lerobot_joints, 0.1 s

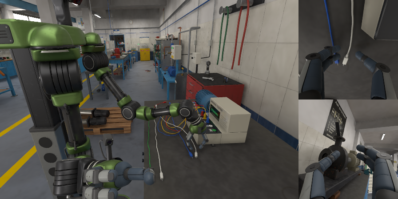R joints 70 -8 136 79 -50 0, 339 -611 1339, 43 -69 58, -90 -35 26, 40, tips 0 -29 145, 12 28 147, -12 28 146. L joints -28 33 75 -11 -71 -156, 648 -76 971, -4 -8 -100, 99 -10 -3, 36, tips 0 27 145, 12 -27 146, -12 -27 146. Torso joints 682. Base. Camera 364 -784 1531, 4 94 -35, 100 -5 -3
{"right_j1.pos": 69.6, "right_j2.pos": -8.3, "right_j3.pos": 136.3, "right_j4.pos": 78.7, "right_j5.pos": -49.5, "right_j6.pos": -0.1, "right_grip.pos": 32, "right_thumb_x.pos": 0.0, "right_thumb_y.pos": -29.4, "right_thumb_z.pos": 145.1, "right_index_x.pos": 11.5, "right_index_y.pos": 28.2, "right_index_z.pos": 146.7, "right_middle_x.pos": -11.5, "right_middle_y.pos": 28.0, "right_middle_z.pos": 146.3, "left_j1.pos": -28.2, "left_j2.pos": 32.7, "left_j3.pos": 75.0, "left_j4.pos": -10.6, "left_j5.pos": -70.7, "left_j6.pos": -155.6, "left_grip.pos": 29, "left_thumb_x.pos": 0.0, "left_thumb_y.pos": 26.5, "left_thumb_z.pos": 144.6, "left_index_x.pos": 11.5, "left_index_y.pos": -26.6, "left_index_z.pos": 146.1, "left_middle_x.pos": -11.5, "left_middle_y.pos": -26.7, "left_middle_z.pos": 146.1, "t1.pos": 681.8, "forward.pos": 0.0, "left.pos": 0.0, "turn_left.pos": 0.0}

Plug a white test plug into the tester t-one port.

{"right_j1.pos": 69.6, "right_j2.pos": -8.3, "right_j3.pos": 136.3, "right_j4.pos": 78.8, "right_j5.pos": -49.5, "right_j6.pos": -0.1, "right_grip.pos": 32, "right_thumb_x.pos": 0.0, "right_thumb_y.pos": -29.3, "right_thumb_z.pos": 145.1, "right_index_x.pos": 11.5, "right_index_y.pos": 29.0, "right_index_z.pos": 146.7, "right_middle_x.pos": -11.5, "right_middle_y.pos": 27.9, "right_middle_z.pos": 146.4, "left_j1.pos": -29.5, "left_j2.pos": 33.6, "left_j3.pos": 74.7, "left_j4.pos": -7.0, "left_j5.pos": -69.9, "left_j6.pos": -158.7, "left_grip.pos": 31, "left_thumb_x.pos": 0.0, "left_thumb_y.pos": 29.4, "left_thumb_z.pos": 144.9, "left_index_x.pos": 11.5, "left_index_y.pos": -27.8, "left_index_z.pos": 147.1, "left_middle_x.pos": -11.5, "left_middle_y.pos": -27.9, "left_middle_z.pos": 147.0, "t1.pos": 681.8, "forward.pos": 0.0, "left.pos": 0.1, "turn_left.pos": 0.0}
